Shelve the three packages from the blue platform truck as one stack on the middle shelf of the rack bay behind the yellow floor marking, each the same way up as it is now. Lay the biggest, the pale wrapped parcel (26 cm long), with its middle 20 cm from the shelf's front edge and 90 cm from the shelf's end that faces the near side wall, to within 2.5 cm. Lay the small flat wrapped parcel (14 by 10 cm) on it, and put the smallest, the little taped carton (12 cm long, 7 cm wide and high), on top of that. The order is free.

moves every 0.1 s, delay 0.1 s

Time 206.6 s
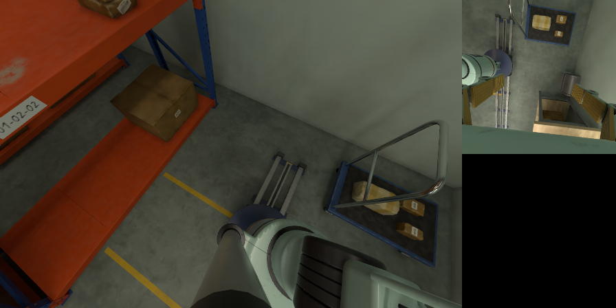C567 R707527160500600500587500450176e597440201 E530567

hold
E490494
E466478
E432456
E400435
E380422
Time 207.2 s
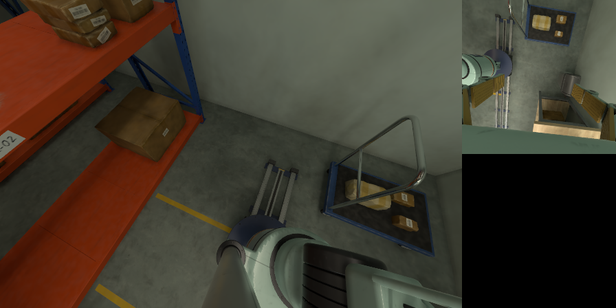C561 R717529195500600500594500466176e601442217 E520561

E376419
E391429
E420448
hold
hold
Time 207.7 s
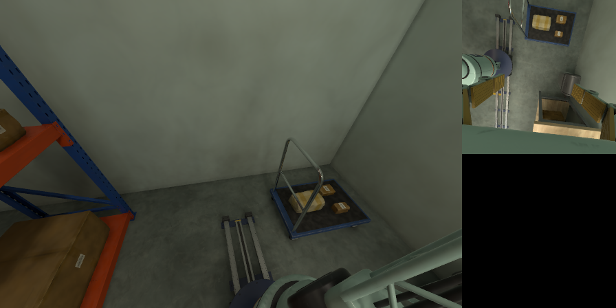C540 R703536314500600500598500522176e593449270 E487540

hold
hold
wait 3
R500499500
R500495500e500495500
R500489500e500489500
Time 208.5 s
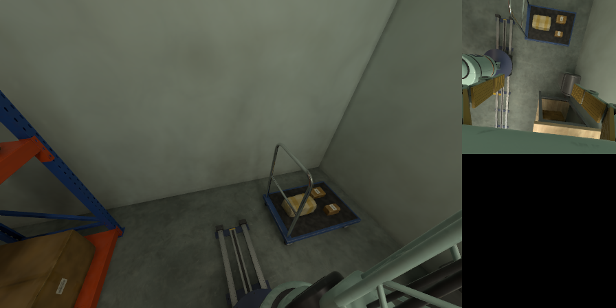C538 R699537323500600500597500526176e591450274 E485538

R500483500e500483500
R500479500e500480500
R500474500e500479500
R500475500e500479500
R500479500e500479500
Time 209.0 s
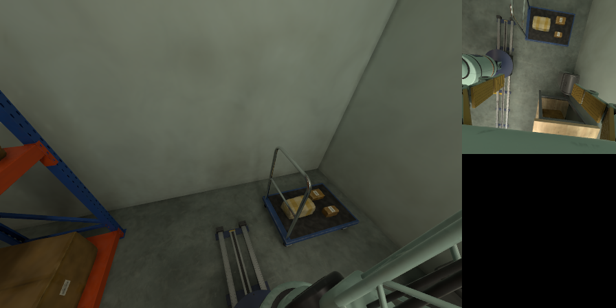C538 R699535323500600500597500526176e591450274 E485538

R500481500e500479500
R500480500e500479500
R500479500e500479500
R500479500e500479500
R500479500e500479500
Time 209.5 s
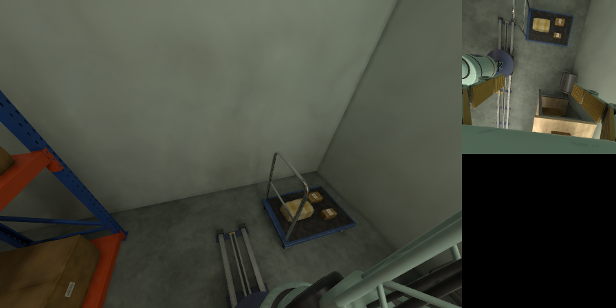C538 R699535323500600500597500526176e591450274 E485538

R500479500e500479500
R500479500e500479500
R500479500e500479500
R500479500e500479500
R500480500e500479500
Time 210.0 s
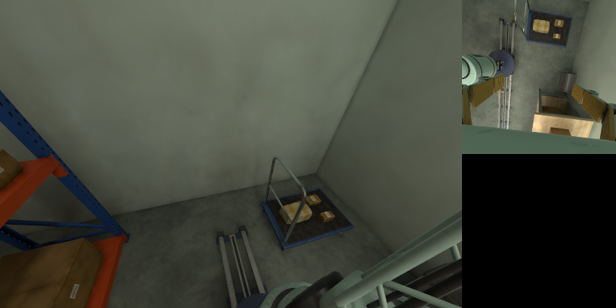C538 R699535323500600500597500526176e591450274 E485538

R500480500e500479500
R500481500e500479500
R500484500e500479500
R500489500e500483500
R500495500
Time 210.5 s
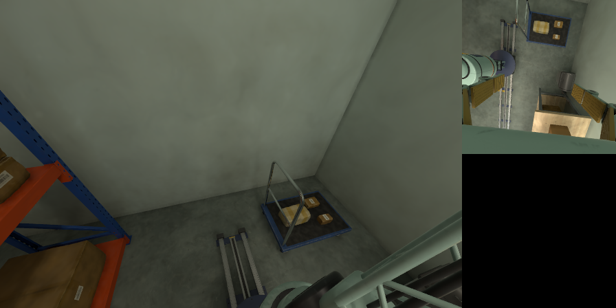C538 R699536323500600500597500526176e591450274 E485538

hold
hold
hold
hold
hold
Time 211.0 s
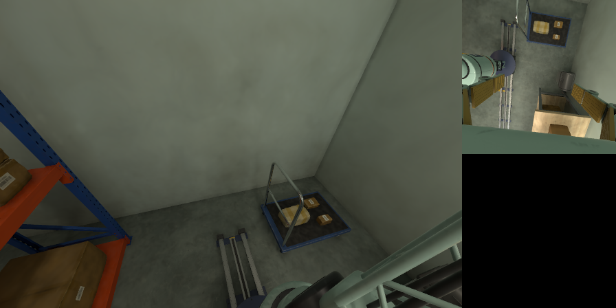C538 R699537323500600500597500526176e591450274 E485538

B504500499
B513500496
B524500493
B534500490
B542500487
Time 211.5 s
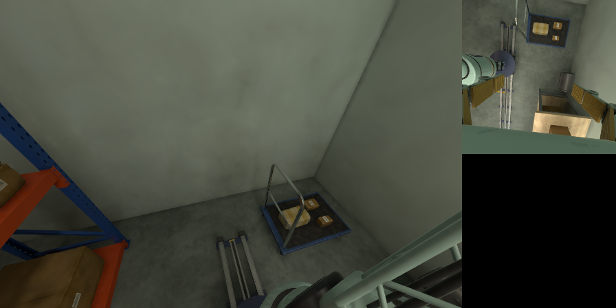C538 R699537323500600500597500526176e592450273 E485538

B549500485
B555501483
B560502481
B563503481
B565504481
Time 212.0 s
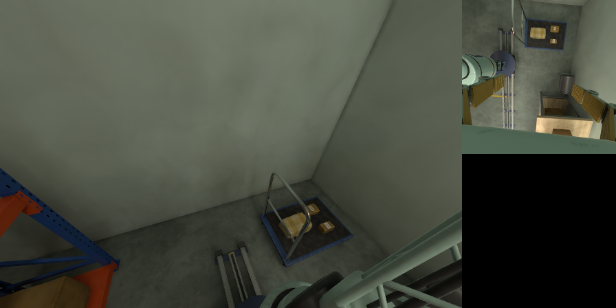C538 R699537323500600500597500526176e592450271 E485538

B564505480
B562506481
B557506482
B552506484
B545506486
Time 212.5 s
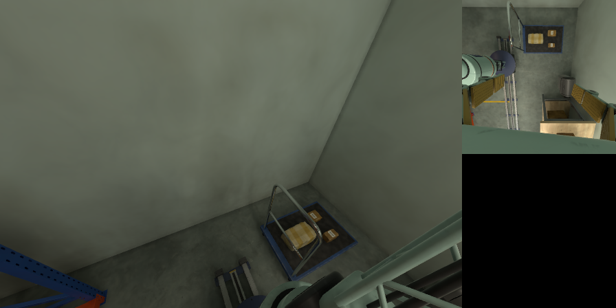C538 R699537323500600500597500526176e592450272 E485538

B538506488
B529505491
B519503494
B509501497
hold
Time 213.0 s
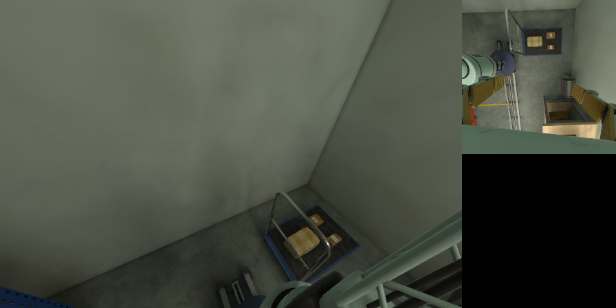C538 R699537323500600500597500526176e591450274 E485538

hold
hold
hold
R497517504500502500500
R493536508500505500500
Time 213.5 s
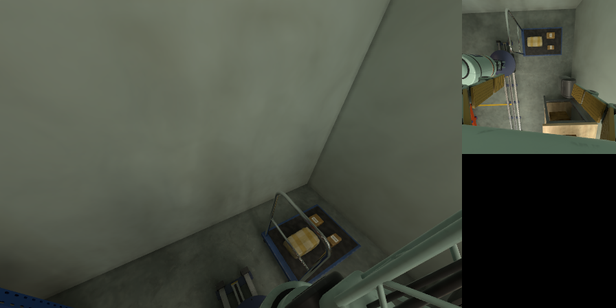C538 R699537323500600500597500525176e591450274 E485538

R490552512500507500500
R488559513501508499500
R487563514501509499500
R487563514501509499500
R488564515501509500500
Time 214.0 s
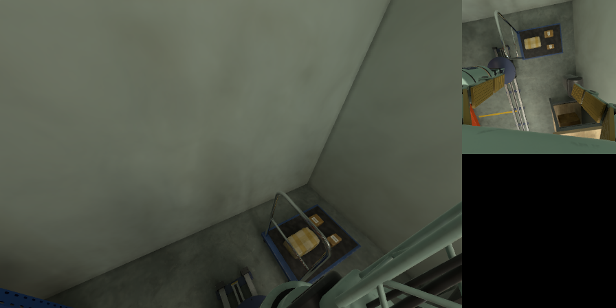C538 R693568329500600500599500511176e592450277 E485538

R487564514502509500500
R488564514502509499500
R487563514501509499500
R487563515501509499500
R488564515502508499500
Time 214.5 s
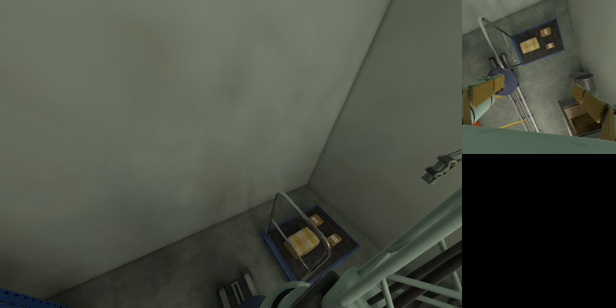C538 R687603337501600500600499493176e599454285 E485538

R487563514502508499500
R487564514502509499500
R488564514502509500500
R488564514502509500500
R488564515502509499500
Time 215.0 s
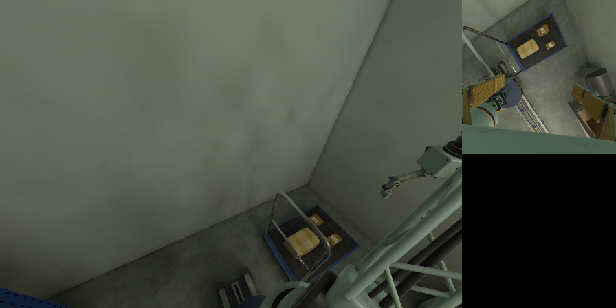C538 R680638345501600501597499477176e613464299 E485538

R487564515501508499500
R487563514501508499500
R488564514502509499500
R488564514502509499500
R488564514502508499500
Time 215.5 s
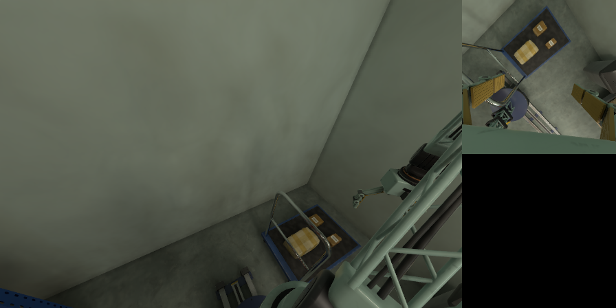C538 R673674353502600501592499460176e629481318 E485538

R488564515502508499500
R487564515502509499500
R488564515502509499500
R488565515502508500500
R488563514502508500500
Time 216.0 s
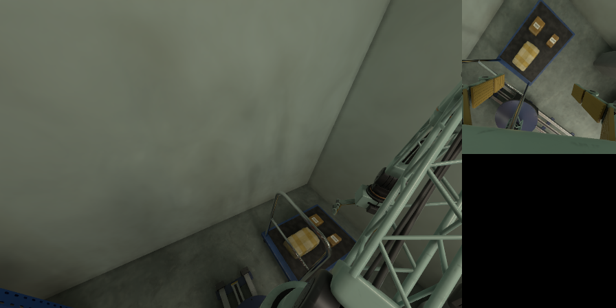C538 R666709360503600502584499445176e642506339 E485538

R488562514502508499500
R488562515502509498500
R489563516501509498500
R489564516501508499500
R489564515501509499500
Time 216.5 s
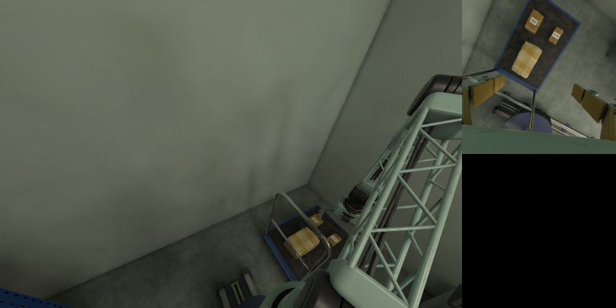C538 R659743368503600502574499432176e650538358 E485538

R489564516502509499500
R489565516502508498500
R488565515502508499500
R488565515502509499500
R489564515502509499500
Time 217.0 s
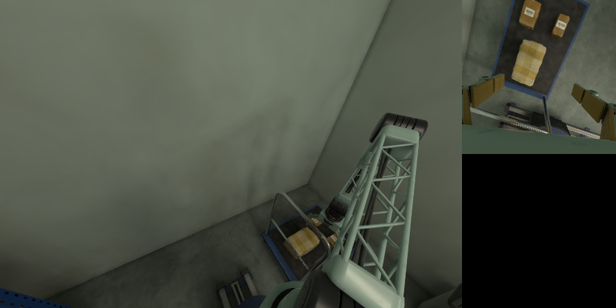C538 R653779376504600501561499421176e650573374 E485538

R489564515502508498500
R489562514502508498500
R489559514503508499500
R491552512503507499500
R493546511502506499500
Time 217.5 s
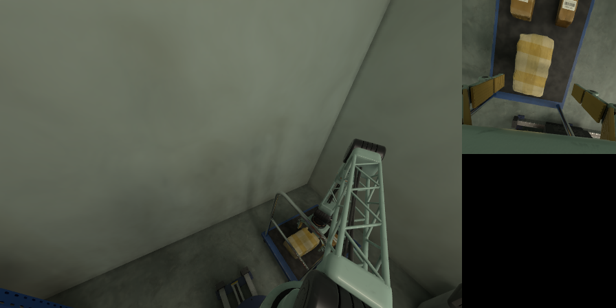C538 R646812383505600502547499412176e643607383 E485538

R494537509502505499500
R496530508502504499500
R497522506502502499500
R498515504501501499500
R499508502501501499500
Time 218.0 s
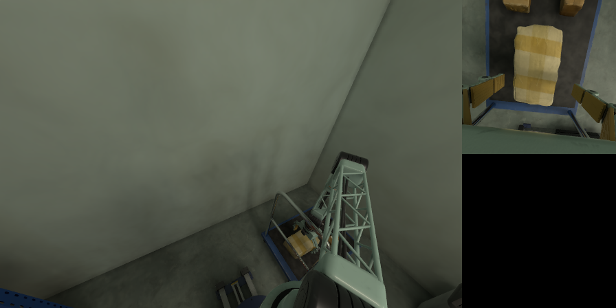C538 R643829387506600502540499408176e638626385 E485538

hold
hold
hold
R505504506502499497500
R509510512503498494500
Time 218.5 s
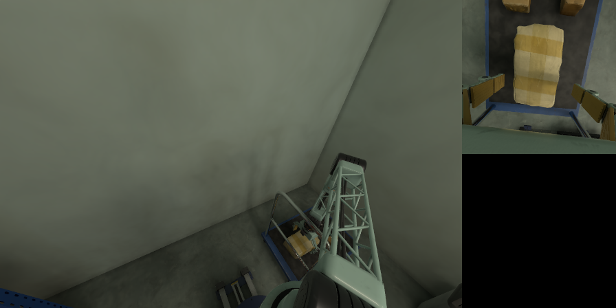C538 R643831388507600503540500408176e637628385 E485538

R511521512504498491500
R511529510505499490500
R509534507505499490500
R507533505505499491500
R506529503504500492500
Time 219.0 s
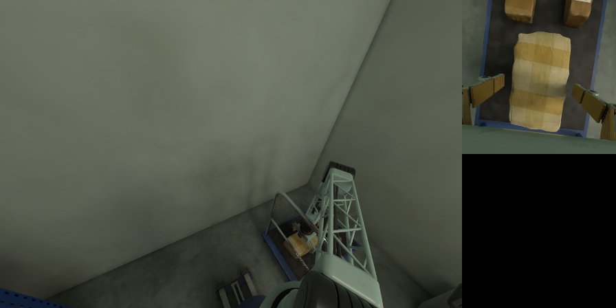C538 R648844393521597510542500409176e632642386 E485538

R505525502504500493500
R504520501503500494500
R503516501503500495500
R501509501
hold
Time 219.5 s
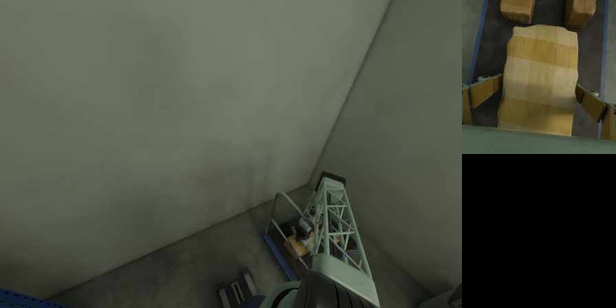C538 R651856394530594514542501409176e627657384 E485538

hold
R500500500500500499462
hold
hold
hold
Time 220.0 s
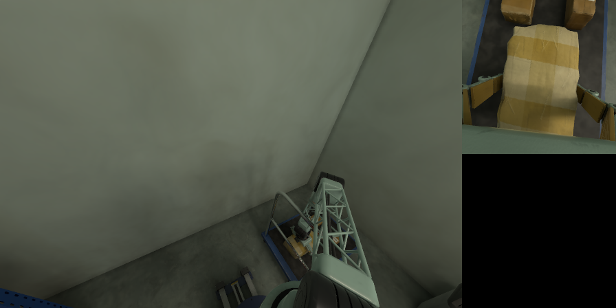C538 R651856394531594515542500409172e626658384 E485538

hold
hold
hold
hold
R503487501
R506472503
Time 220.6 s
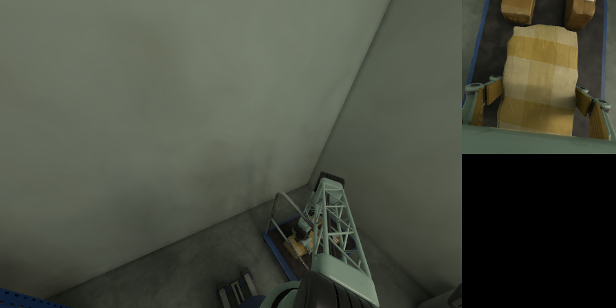C538 R651856394531594515542500409148e626658384 E485538

R509456505
R511446506499500501500
R512441506
R511442505
R509443504
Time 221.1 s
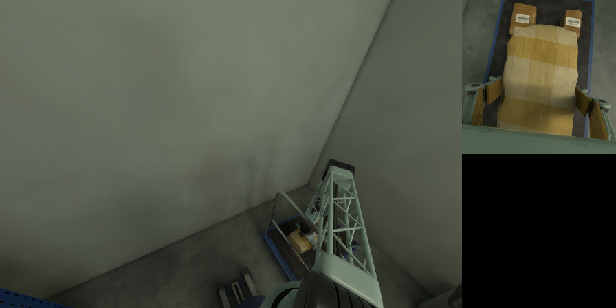C538 R655833396531594516543501410148e632636387 E485538

R507442504
R505442503
R504442502
R502443501
R501443501
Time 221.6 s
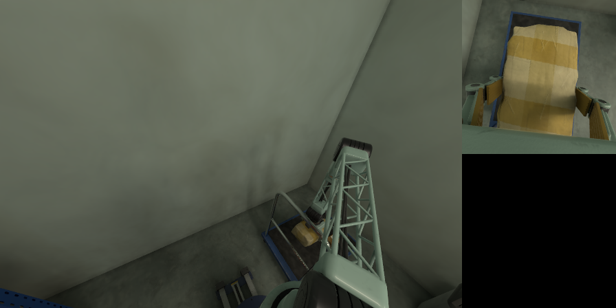C538 R658803397531594516543501410148e635605389 E485538

R501443501
R500443500
R500443500
R500443501
R501443501
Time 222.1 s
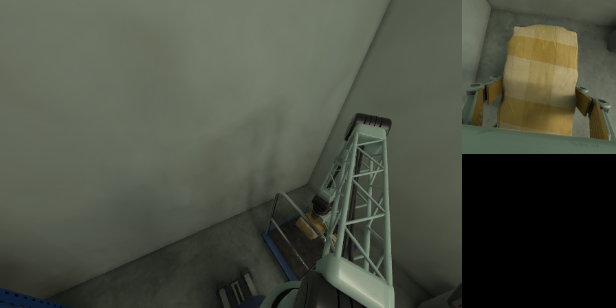C538 R658772397531594516542501409148e634575386 E485538

R500443501
R500442500
R500442501
R501443501
R501443501
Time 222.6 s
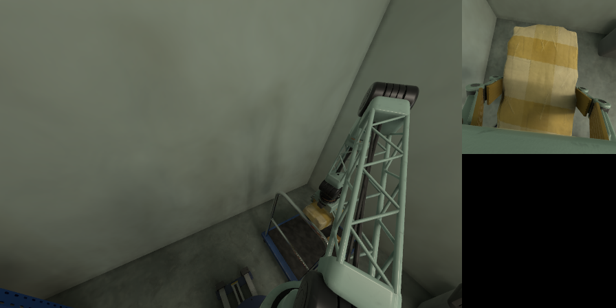C538 R658742397531594515542501409148e629544379 E485538

R500443501501499502500
R499442500502499504500
R499443500503498505500
R496443500503497505500
R493444500503496504500
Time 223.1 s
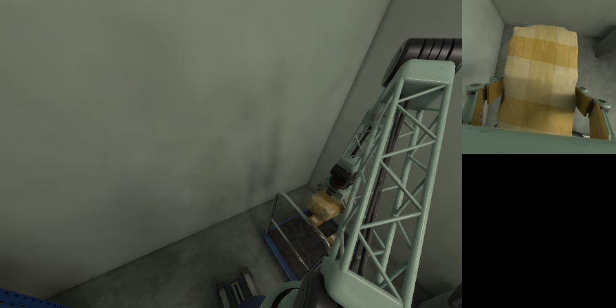C538 R658711397526595518544505410148e623515364 E485538

R489444500502495502500
R484445500502494501500
R479447499501493501500
R475452498501492501500
R471455499500490501500
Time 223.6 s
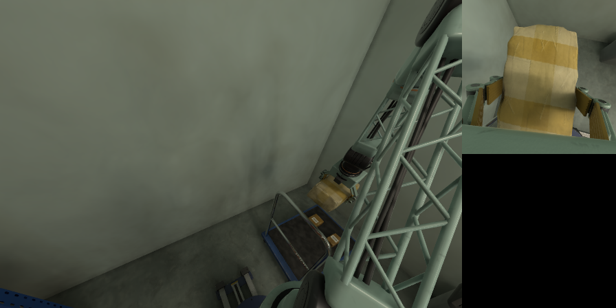C538 R650682397520595524553510416148e612490347 E485538

R467458499500489499500
R462459498500489499500
R457462499500487498500
R454466499499486498500
R449472499499486498500
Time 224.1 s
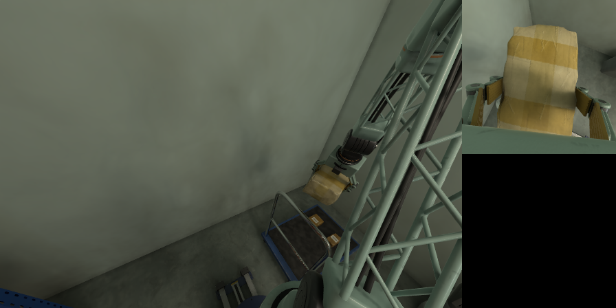C538 R632660395517594528569509428148e594471333 E485538

R446475499499485498500
R444478499499484498500
R443480498499484498500
R441482499499484498500
R441482498499485498500
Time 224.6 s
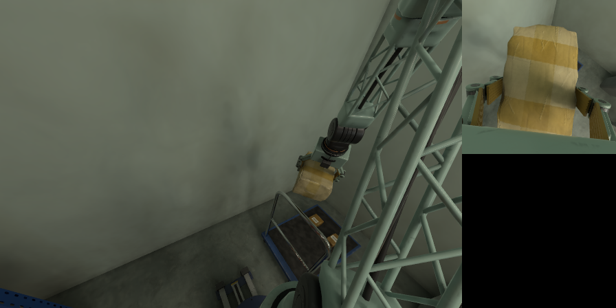C538 R606646393514594531587504451148e575459321 E485538

R444484498500485498500
R447487498500486499500
R452489499500488500500
R456490499499489500500
R467493499499491500500
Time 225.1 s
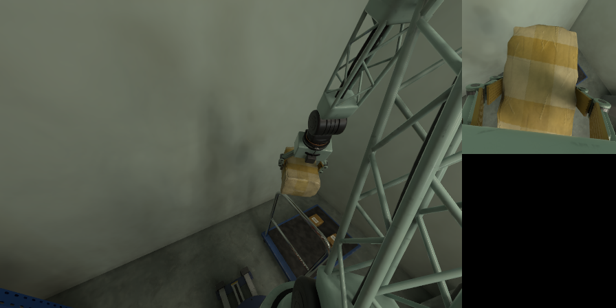C538 R581636392509594533597499475148e559453310 E485538

R481497500
hold
hold
R499498501
hold
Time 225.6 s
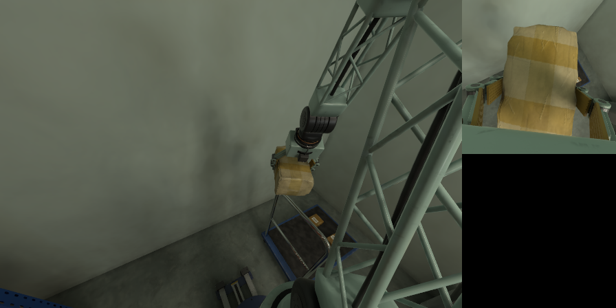C538 R573635391507594533598499482148e556451308 E485538

hold
B499500501
B498500505
B497499512
B496499519
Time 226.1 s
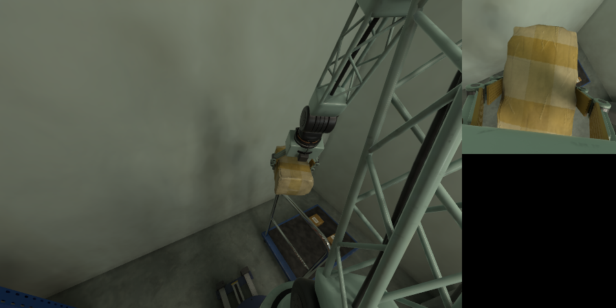C538 R572635392507594533598499483148e556451308 E485538

B495500525
B493499530
B491498536
B490499541
B488500547
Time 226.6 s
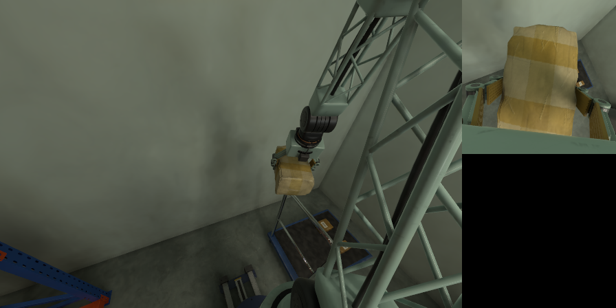C538 R573635392507594533598499483148e555452308 E485538

B486500553
R499499499501500501500 B484499557
B483500562
B481502566
B479503569
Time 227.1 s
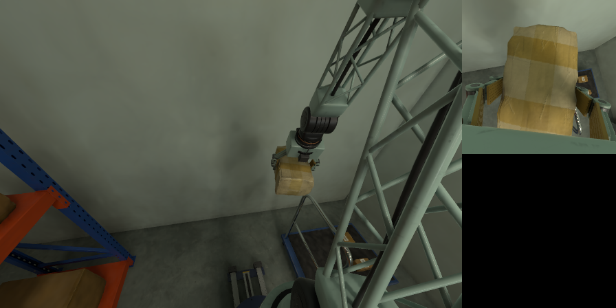C538 R573635391507594534598499482148e556452308 E485538

B478504573
B477506576
B476508579
B475509581
B474511583
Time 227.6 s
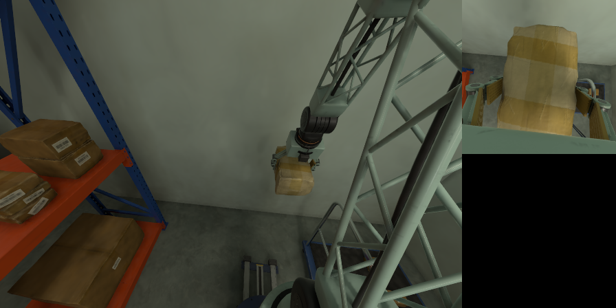C538 R574635391507594533598499482148e556452308 E485538

B474513584
B475515585
B476517585
B477518585
B479519585
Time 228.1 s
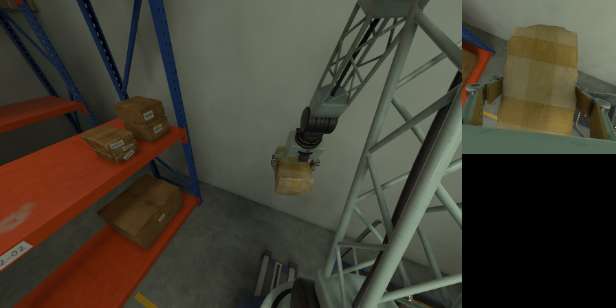C538 R573635392507594534598499482148e556452308 E485538

B481520584
B482521583
B484521580
B486521578
B488521576
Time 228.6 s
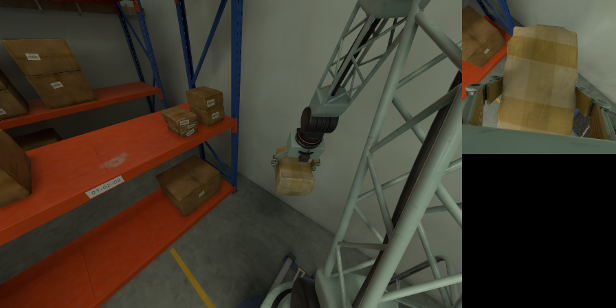C538 R573635392507594534598499482148e556452309 E485538

B490520572
B492518568
B494517564
B495516560
B496515556
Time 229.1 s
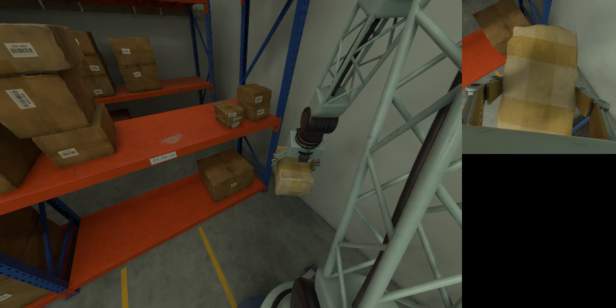C538 R573635391507594534598499482148e556452308 E485538

B497513551
B498511545
B499510540
B499508535
B500507529
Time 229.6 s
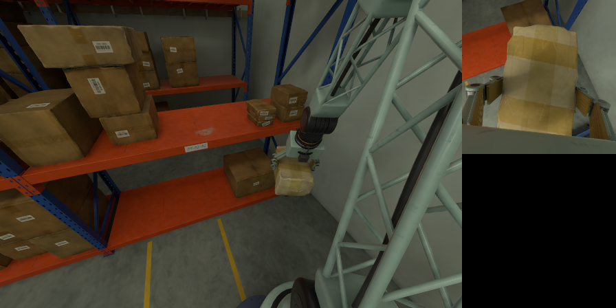C538 R573635391507594534598499482148e556451308 E485538

B500505522
B499504516
B500502510
hold
R499498501499500500500
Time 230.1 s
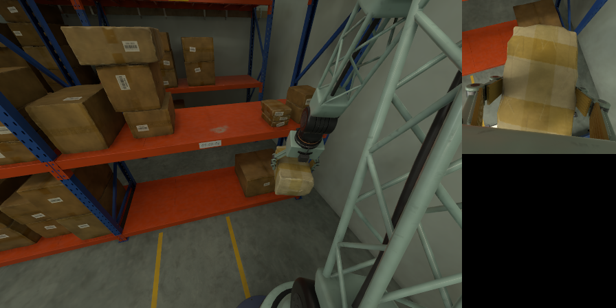C538 R573635392507594534598499482148e556452308 E485538

hold
R498498500
hold
hold
hold
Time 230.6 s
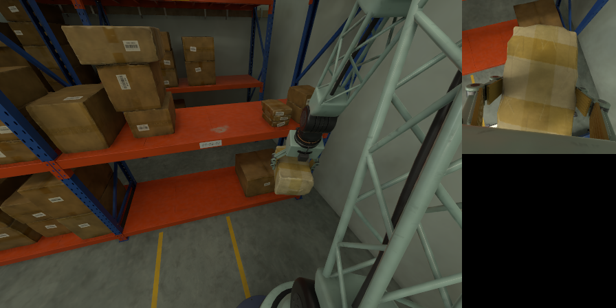C538 R572635392507594533598499482148e556452308 E485538

hold
hold
hold
R490496514500499500500
R479493530500497500500
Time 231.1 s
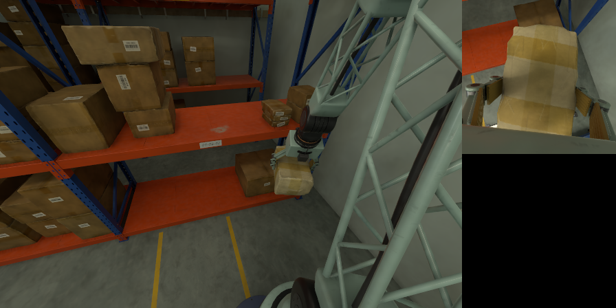C538 R573635392507594533598499482148e556451308 E485538

R472491541499496500500
R469490544501496500500
R465491546502495501500
R464491545503495501500
R466491545502495502500
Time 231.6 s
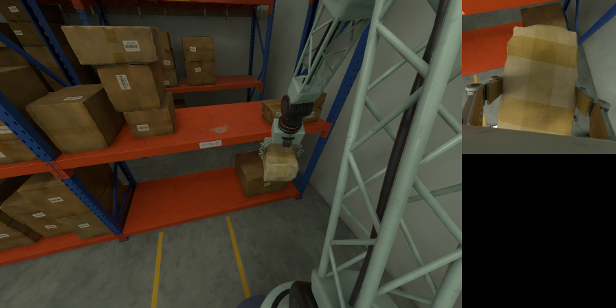C538 R559631413506595532599498488148e549455317 E485538

R466490545502495502500
R466491546502495502500
R467491546503495501500
R467492545503495501500
R467492546502495502500
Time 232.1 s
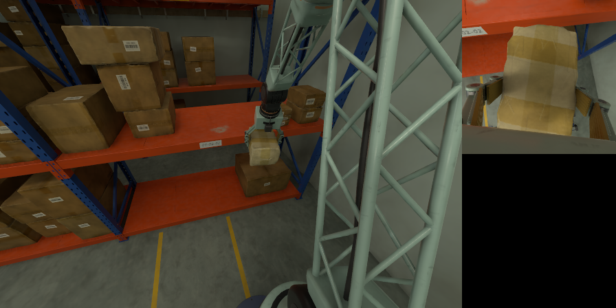C538 R541626437503595532600498497148e542460329 E485538

R467493546502496502500
R467494546503496501500
R467495547503496501500
R467495546503496501500
R468496546503496501500
